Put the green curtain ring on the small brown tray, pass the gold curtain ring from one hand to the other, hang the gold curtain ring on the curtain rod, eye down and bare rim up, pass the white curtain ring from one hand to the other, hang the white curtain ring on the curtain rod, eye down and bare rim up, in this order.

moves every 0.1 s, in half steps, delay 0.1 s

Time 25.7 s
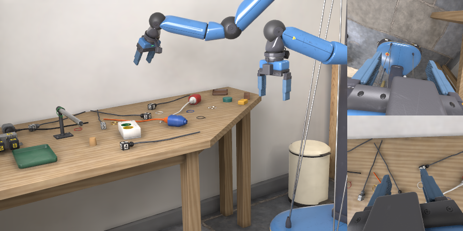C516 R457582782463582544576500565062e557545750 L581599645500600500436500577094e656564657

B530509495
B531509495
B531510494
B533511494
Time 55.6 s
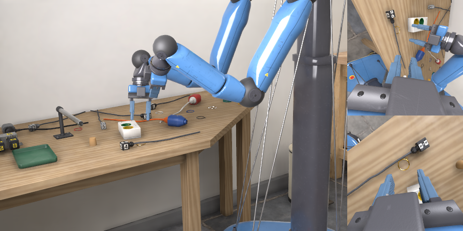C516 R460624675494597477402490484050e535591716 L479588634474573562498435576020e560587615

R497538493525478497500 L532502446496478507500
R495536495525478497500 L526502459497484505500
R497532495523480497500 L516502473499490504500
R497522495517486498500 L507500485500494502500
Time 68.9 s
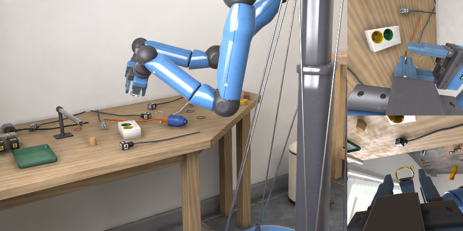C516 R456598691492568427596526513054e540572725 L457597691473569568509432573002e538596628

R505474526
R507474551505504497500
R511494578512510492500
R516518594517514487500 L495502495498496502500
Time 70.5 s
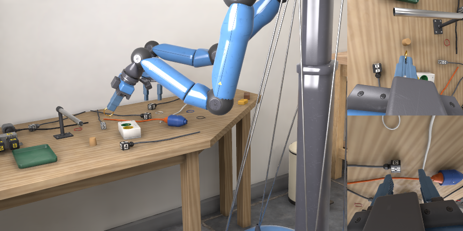C516 R471626767497598483594497465054e545571744 L432608664442581509477474594002e532595631

R515540591526520493500 L459514452475476511500
R512532574522518495500 L461514453475476511500
R509522553515514497500 L459514454473476510500
R506514530511508498500 L458514460475478511500
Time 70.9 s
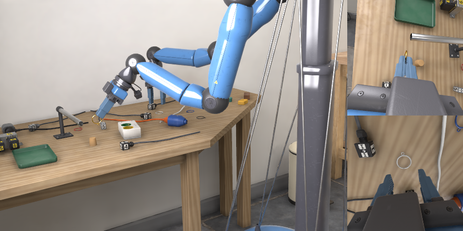C516 R474634784500600498588499452054e544569748 L422612654437575482461489592002e528594633

R502504511 L460512467477478509500
L467508474482482508500
R498498500 L474504486487488505500
L485502495493494503500
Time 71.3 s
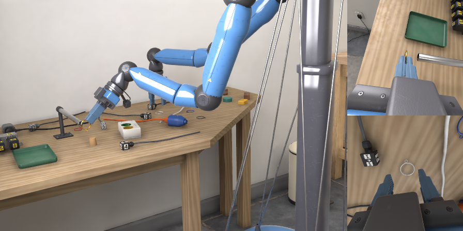C516 R474634785501600500587500451054e544569748 L415614648436568463450500586002e523592636

L494500499498498502500
hold
hold
L494500511
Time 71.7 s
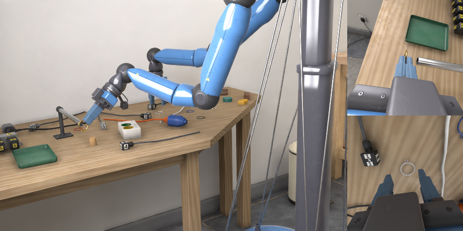C516 R474634785501600500587500451054e544569748 L414614648436567462449500586002e522592637

L485500523
L481498531
L481500531
L481500533
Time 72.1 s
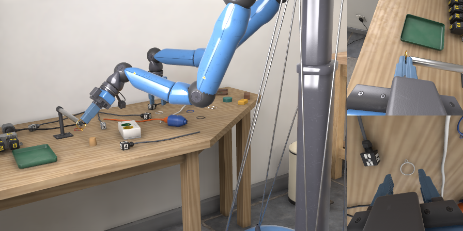C516 R474634785501600500587500451054e544569748 L410614654436567462449500586002e517589640

L480498535
L474498543
L468500554
L464498560
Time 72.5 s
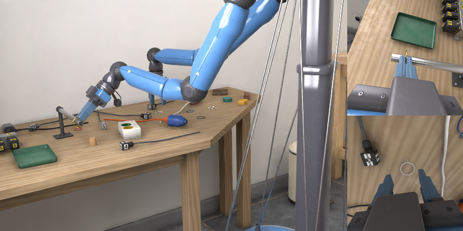C516 R474634785500600500587500451054e544569748 L404614663436567462449500586002e510585646

L467498558
L474500545
L482504533
L487506524
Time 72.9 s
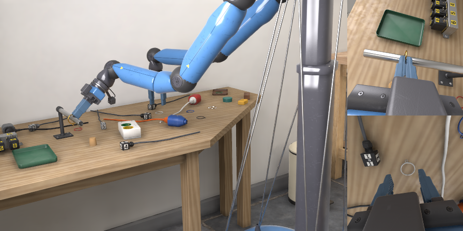C516 R474634785501600500587500452054e544569748 L398614674436567461449501586002e503578653

L489506520502500500514
L494504511
hold
hold
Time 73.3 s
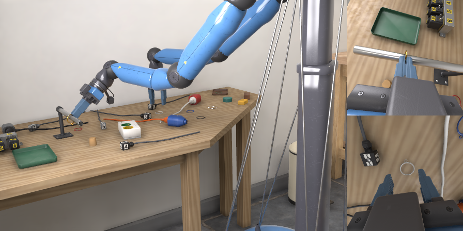C516 R474634785500600500587500452054e544569748 L397615676436567462448500586003e501576655

hold
hold
hold
hold
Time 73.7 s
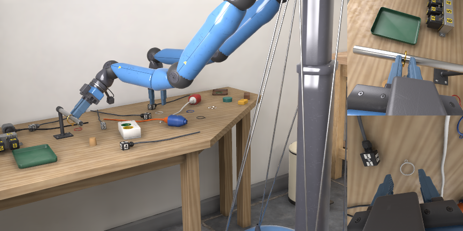C516 R474634785500600500587500451054e544569748 L397615677436567462449500586016e501576655

hold
R502522498 L503488503
R505542497 L509472506
R505544497 L515456507
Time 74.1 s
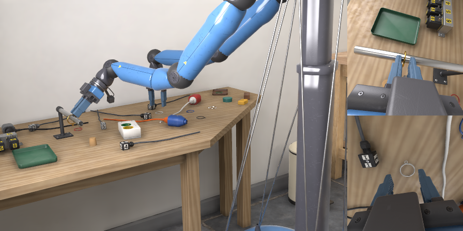C516 R474639785501600500587499451054e544569748 L398612677436567462449500586016e502576655

R502536498 L517450508500500500504
R502526498 L511458506
R502516498 L503470503
R500508500 L500484500
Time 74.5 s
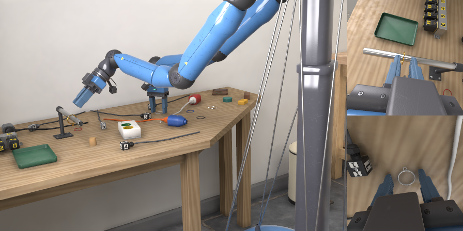C516 R475645785500600500587500451054e543568749 L400603679436567462449500586020e503577656

hold
hold
R500504498500500500479
hold
